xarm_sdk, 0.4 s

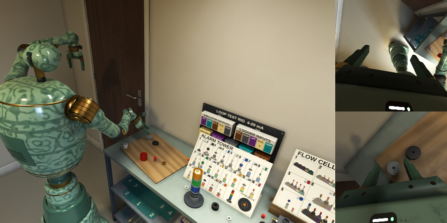R 593 -266 82, 38 -55 -74, -82 -57 1, 64. L 518 287 507, 0 0 -100, 0 -100 0, 110. Base. Camera -561 -900 943, 82 34 -46, 40 -91 4
right.set_servo_cartesian([592.7, -266.3, 82.3, 179.4, -42.0, -54.6])
right.set_gripper_position(496)
left.set_servo_cartesian([518.2, 286.7, 506.8, -179.9, -0.2, 0.0])
left.set_gripper_position(850)
base.move(0.0, 0.0, 0.0)

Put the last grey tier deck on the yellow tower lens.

right.set_servo_cartesian([593.4, -268.2, 76.1, 179.7, -41.7, -54.7])
left.set_servo_cartesian([518.2, 286.8, 506.8, -179.9, -0.2, 0.1])
